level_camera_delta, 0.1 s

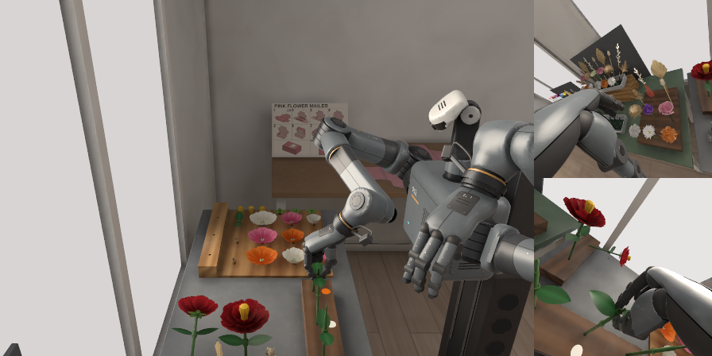R 125 694 919, 0 100 1, -99 0 11, 1, tips 17 34 124, 24 57 125, 6 45 63, -14 43 56. L 274 438 598, -1 100 0, 80 1 60, 96, tips 17 13 122, 29 -106 123, 6 -107 125, -18 -107 121. Base. Camera 910, 0 42 91, 100 1 0

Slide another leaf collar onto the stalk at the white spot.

R505501501500500500499t503511497i499490497m500500500r500500500 L499500500 B500500500
